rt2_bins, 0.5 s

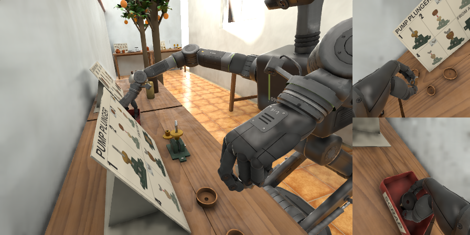R 630 -470 27, 0 0 -100, 94 34 0, 49, tips 15 12 124, 24 76 125, 6 76 125, -10 43 56, -22 42 51. L 500 251 187, 0 -1 -100, -98 17 0, 15, tips 15 -30 124, 24 -60 125, 7 -60 125, -10 -43 56, -22 -42 51. Base. Camera 678 429 416, -30 -86 -42, -93 35 -5

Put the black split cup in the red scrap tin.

0 128 129 126 128 128 128 164 128 118 129 129 133 129 127 132 129 128 128 128 128 128 128 128 128 128 128 128 128 254 128 128 128 128 128 128 128 128 128 128 128 128 128 128 128 128 128 128
